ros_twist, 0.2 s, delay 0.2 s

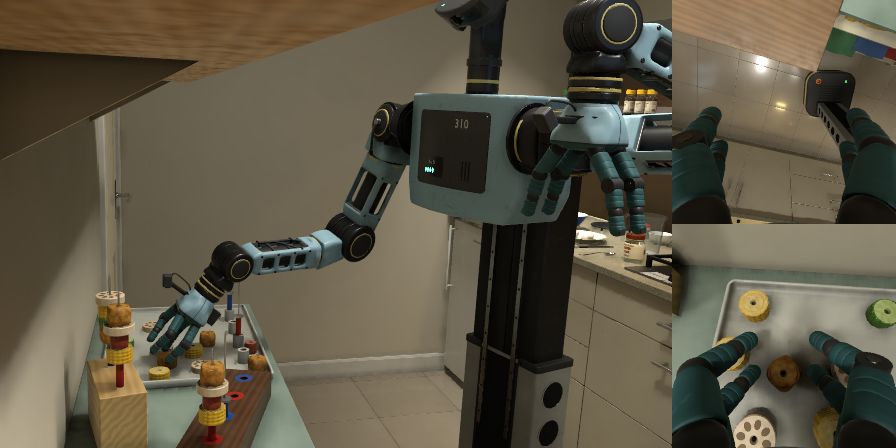R 583 -289 51, 63 -11 -77, -18 -98 0, 47, tips 19 -32 131, 19 31 131, -19 31 131, -19 -32 131. L 272 434 427, 0 0 -100, 0 -100 0, 112, tips 19 66 131, 19 -66 131, -19 -66 131, -19 66 131. Base. Camera 937 972 548, -50 -85 -18, -86 50 4

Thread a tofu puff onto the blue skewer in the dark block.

right_twist: {linear: {x: 0.000, y: 0.000, z: 0.000}, angular: {x: 0.00, y: 0.00, z: 0.00}}
right_gripper: {position: 0.047}
right_thumb: {thumb_x: 0.000, thumb_y: 0.000, thumb_z: 0.000}
right_index: {index_x: 0.000, index_y: 0.000, index_z: 0.000}
right_middle: {middle_x: 0.000, middle_y: 0.000, middle_z: 0.000}
right_ring: {ring_x: 0.000, ring_y: 0.000, ring_z: 0.000}
left_twist: {linear: {x: 0.000, y: 0.000, z: 0.000}, angular: {x: 0.00, y: 0.00, z: 0.00}}
left_gripper: {position: 0.112}
left_thumb: {thumb_x: 0.000, thumb_y: 0.000, thumb_z: 0.000}
left_index: {index_x: 0.000, index_y: 0.000, index_z: 0.000}
left_middle: {middle_x: 0.000, middle_y: 0.000, middle_z: 0.000}
left_ring: {ring_x: 0.000, ring_y: 0.000, ring_z: 0.000}
cmd_vel: {linear: {x: 0.000, y: 0.000}, angular: {z: 0.00}}
